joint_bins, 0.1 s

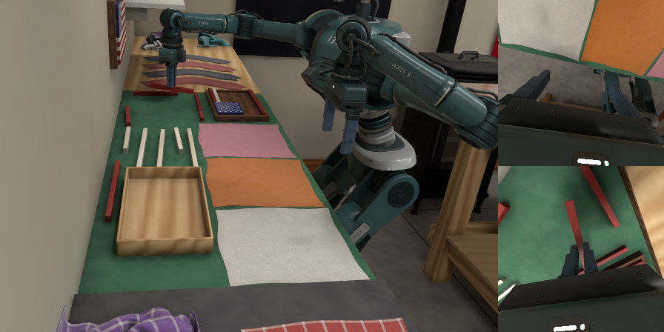R joints 87 46 -80 79 -94 97 -124, 542 -292 69, 0 0 -100, -39 -92 0, 11. L joints 101 108 -69 132 110 -115 28, 219 420 173, 0 0 -100, 0 -100 0, 110. Torso joints 318. Base. Camera 582 1309 535, -18 -88 -43, -98 17 8

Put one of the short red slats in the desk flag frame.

127 133 129 137 129 129 143 19 128 128 128 128 128 128 128 255 128 128 128 128
